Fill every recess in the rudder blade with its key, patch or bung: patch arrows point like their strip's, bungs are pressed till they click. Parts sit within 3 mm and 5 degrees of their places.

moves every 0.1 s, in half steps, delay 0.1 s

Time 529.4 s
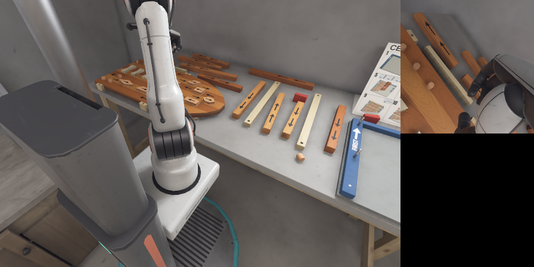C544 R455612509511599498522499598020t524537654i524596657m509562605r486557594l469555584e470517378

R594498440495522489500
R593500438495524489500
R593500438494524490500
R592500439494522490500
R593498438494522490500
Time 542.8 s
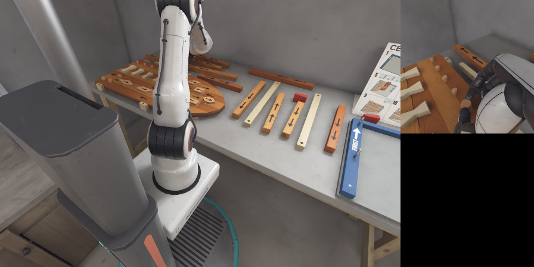C544 R450626512437577492488500599007t525546654i526583657m509564589r486561579l469560572e484525397

hold
R502498496
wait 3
R501500497
R501502497
R501502497
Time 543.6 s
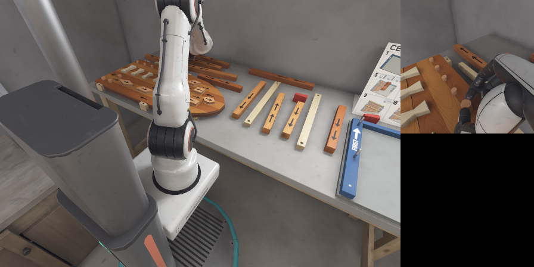C544 R450626512437577493488500599007t525546654i526583657m509564589r486561579l469560572e484525397

R501502497
R501502497
R501502497
R501502497
R501502497
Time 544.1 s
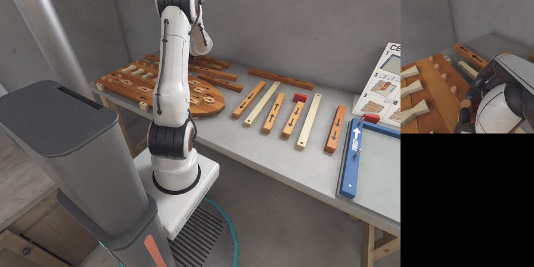C544 R450627512437577492488500599007t525546654i526583657m509564589r486561579l469560572e484525397

hold
R501500497
R501502497t500507498
hold
R501500497
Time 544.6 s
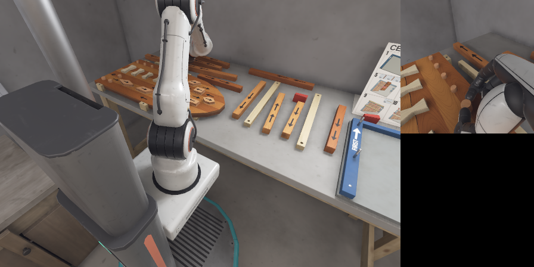C544 R450628512437577492488500599007t525546654i526583657m509564589r486561579l469560572e484526398

R501500497
R501502497
hold
R501498497
hold
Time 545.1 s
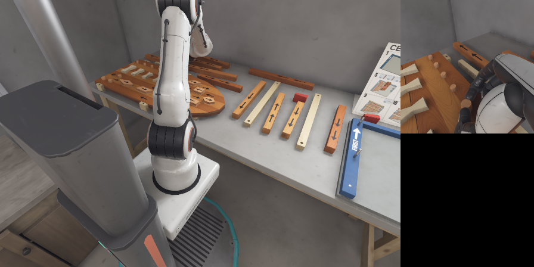C544 R450629512437577493488500599007t525546654i526583657m509564589r486561579l469560572e484526398

hold
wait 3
Rt500505498i501495498
Rt500501500i500499500
Rt500499500i500501500
Rt500499500i500501500
